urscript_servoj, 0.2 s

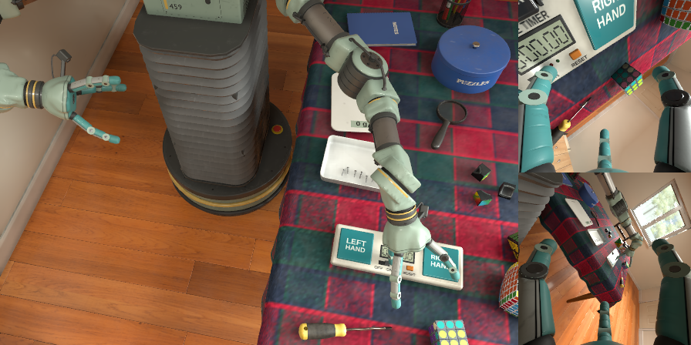R joints 95 46 -96 92 -31 69 143, 480 -62 277, -23 94 -25, 86 32 39, 142, tips 0 -82 147, 71 41 147, -71 41 147. L joints 76 47 -65 38 -142 66 70, 695 634 86, 51 35 -79, -17 94 31, 142, tips 0 82 147, 71 -40 147, -71 -41 147. Torso joints 254. Camera 1065 408 1045, -51 -13 -85, -19 98 -4
servoj([1.6593, 0.8105, -1.6794, 1.6050, -0.5416, 1.2068, 2.4894]) # right
rq_move(0) # right
set_thumb([0.000, -0.082, 0.147]) # right
set_index([0.071, 0.041, 0.147]) # right
set_middle([-0.071, 0.041, 0.147]) # right
servoj([1.3292, 0.8236, -1.1347, 0.6602, -2.4821, 1.1570, 1.2244]) # left
rq_move(0) # left
set_thumb([0.000, 0.082, 0.147]) # left
set_index([0.071, -0.040, 0.147]) # left
set_middle([-0.071, -0.041, 0.147]) # left
set_torso([0.254])

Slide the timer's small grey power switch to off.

servoj([1.3181, 0.8425, -1.1481, 0.7381, -2.5074, 1.1848, 1.2805]) # left
set_index([0.071, -0.041, 0.147]) # left
